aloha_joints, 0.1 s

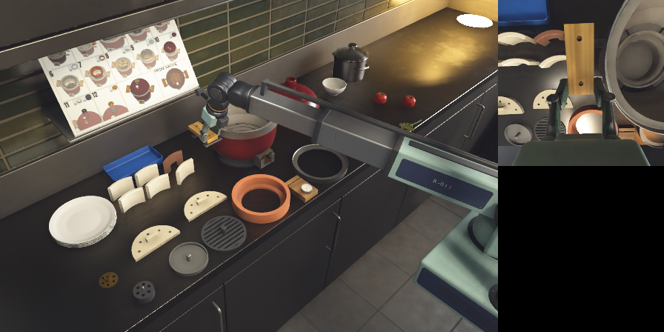R joints -21 96 183 183 -7 -77 21, 897 290 179, 35 0 -94, 0 -100 0, 43. Torso joints 715. Base. Camera -44 955 1028, 56 -50 -65, -67 -75 0
[-0.360, 1.677, 0.183, 0.183, -0.121, -1.343, 0.368, 0.45, 0.715, 0.000, 0.000, 0.000]

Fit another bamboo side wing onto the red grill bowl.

[-0.360, 1.672, 0.182, 0.182, -0.122, -1.337, 0.368, 0.34, 0.715, 0.000, 0.000, 0.000]
